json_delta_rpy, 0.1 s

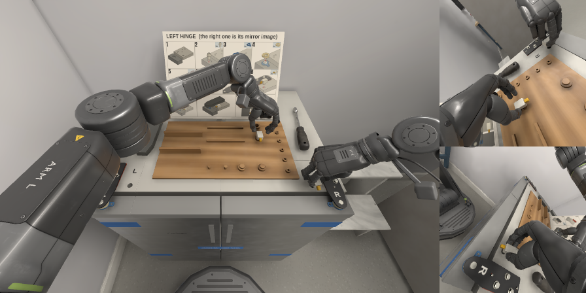R 379 -269 35, 15 0 -99, 0 100 0, 13, tips 13 31 124, 25 58 126, 6 60 125, -10 43 56, -22 42 51. L 562 -140 56, 0 1 -100, 0 100 1, 30, tips 15 -24 124, 23 -69 125, 6 -69 126, -10 -40 66, -21 -39 60. Base. Head 0 43. Camera 128 -3 469, 65 0 -76, 0 -100 0

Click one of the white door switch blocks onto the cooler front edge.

{"right": {"position": {"x": 0.0, "y": 0.2, "z": -0.4}, "rotation": {"roll": 0.5, "pitch": 0.1, "yaw": -1.0}, "grip": 0.01}, "left": {"position": {"x": -0.7, "y": 0.0, "z": -1.3}, "rotation": {"roll": -0.5, "pitch": 0.1, "yaw": 0.0}}}
